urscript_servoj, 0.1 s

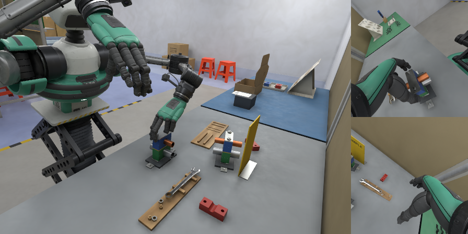R joints 113 46 -64 100 -107 99 -132, 556 -175 359, 0 0 -100, 100 0 0, 96, tips 15 -12 123, 21 106 124, 4 106 125, -13 107 122, -28 104 102. L joints 95 42 -83 96 113 -68 -41, 488 51 115, -13 1 -99, 1 100 1, 84, tips 15 3 124, 24 -96 125, 7 -96 125, -10 -41 65, -22 -40 58. Torso joints 173. Base. Camera 889 -473 483, -51 76 -42, 81 58 6
servoj([1.9774, 0.8043, -1.1178, 1.7383, -1.8602, 1.7290, -2.3021]) # right
rq_move(0) # right
set_thumb([0.015, -0.012, 0.123]) # right
set_index([0.021, 0.106, 0.124]) # right
set_middle([0.004, 0.106, 0.125]) # right
set_ring([-0.013, 0.107, 0.122]) # right
set_little([-0.028, 0.104, 0.102]) # right
servoj([1.6542, 0.7404, -1.4428, 1.6682, 1.9777, -1.1896, -0.7091]) # left
rq_move(32) # left
set_thumb([0.015, 0.003, 0.124]) # left
set_index([0.024, -0.096, 0.125]) # left
set_middle([0.007, -0.096, 0.125]) # left
set_ring([-0.010, -0.041, 0.065]) # left
set_little([-0.022, -0.040, 0.058]) # left
set_torso([0.173])
set_base([0.000, 0.000, 0.0000])

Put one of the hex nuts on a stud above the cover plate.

servoj([1.6813, 0.7388, -1.4184, 1.6686, 1.9932, -1.2236, -0.6873]) # left
set_thumb([0.015, 0.002, 0.124]) # left
set_middle([0.006, -0.096, 0.125]) # left
set_ring([-0.010, -0.041, 0.066]) # left
set_base([0.000, 0.000, -0.0004])
